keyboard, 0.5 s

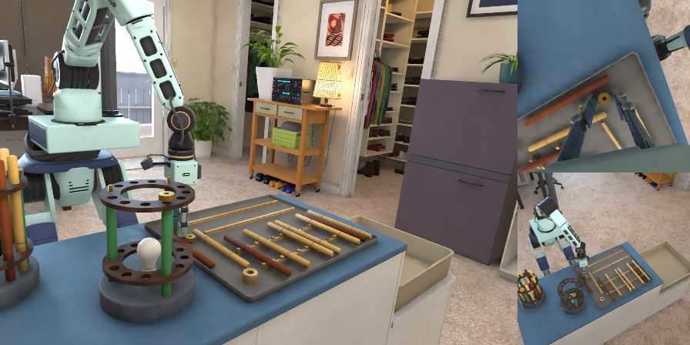R -182 398 916, 0 100 0, -47 0 88, 39. Base. Camera 1131, 2 25 97, 100 -7 0

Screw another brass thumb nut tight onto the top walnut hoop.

> f3 x39
